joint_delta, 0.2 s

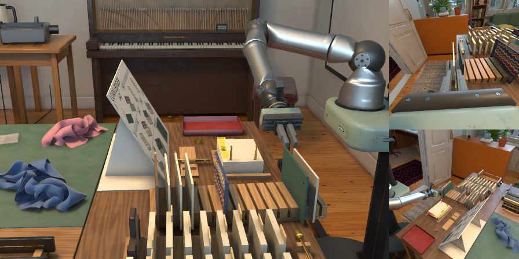R joints 36 80 72 130 59 1 26, 373 353 125, -5 94 -34, 100 6 1, 12. Torso joints 526. Base. Camera 689 1434 575, -5 -93 -35, -100 6 1

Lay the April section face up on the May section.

R489514502492499491500500 B500500500
